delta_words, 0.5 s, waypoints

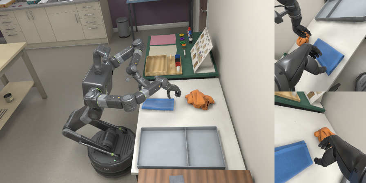R 130 1186 1424, -1 100 0, 86 1 50, 44, tips 15 17 124, 21 77 126, 4 76 125, -12 77 122, -28 78 109. L -91 1187 1501, 0 100 0, -87 0 50, 45, tips 15 -16 125, 21 -77 125, 4 -77 125, -12 -77 122, -28 -79 110. Base. Camera 1305, -8 61 79, 99 13 0

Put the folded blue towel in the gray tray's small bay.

R left 5 down 31 away 18 tipnear 1 cw 8 tipleft 3 close 4t500502500i500498500m500498500r500498500l500499500 L left 7 down 31 near 8 tipnear 1 ccw 8 tipright 3 close 8t500493499i500504500m500502500r500502500l500502500 B500500500
